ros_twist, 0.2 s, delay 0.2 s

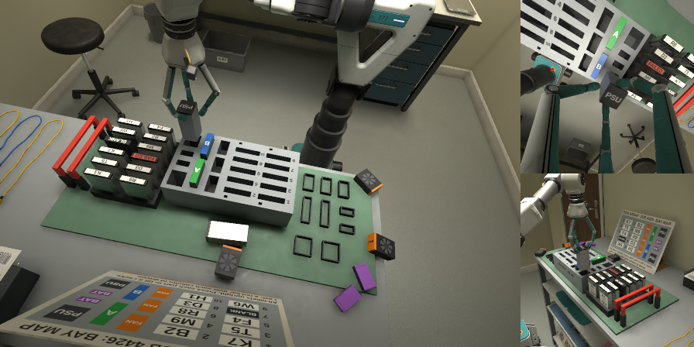R 391 -453 1041, 0 0 -100, -2 -100 0, 40, tips 0 -23 198, 26 11 199, -27 12 199. Base. Camera 870 -250 1538, -56 -1 -83, -16 98 10

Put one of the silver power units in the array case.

twist: {linear: {x: 0.000, y: -0.005, z: -0.023}, angular: {x: 0.00, y: 0.00, z: 0.00}}
gripper: {position: 0.025}
thumb: {thumb_x: 0.000, thumb_y: 0.000, thumb_z: 0.000}
index: {index_x: 0.000, index_y: 0.000, index_z: 0.000}
middle: {middle_x: 0.000, middle_y: 0.000, middle_z: 0.000}
cmd_vel: {linear: {x: 0.000, y: 0.000}, angular: {z: 0.00}}
